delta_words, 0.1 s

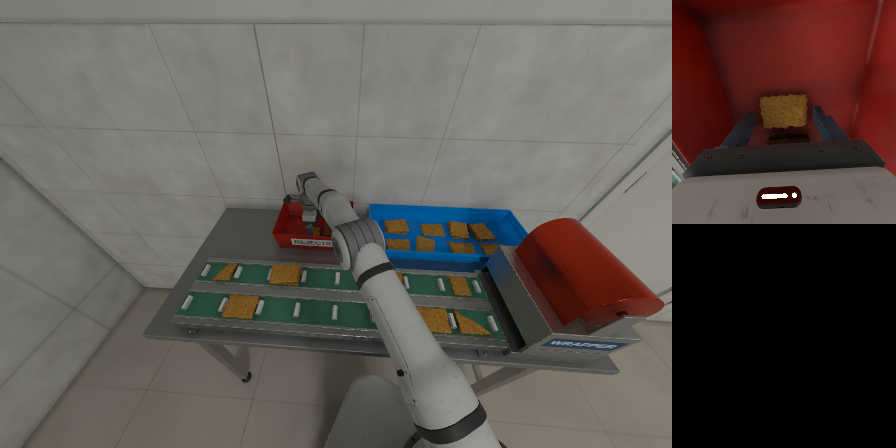R -95 655 655, 0 100 -1, 7 1 100, 82. Base. Head 29 44. Camera 686, 0 69 72, 100 0 0

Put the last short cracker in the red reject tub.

R right 5 up 37 near 3 B500500500
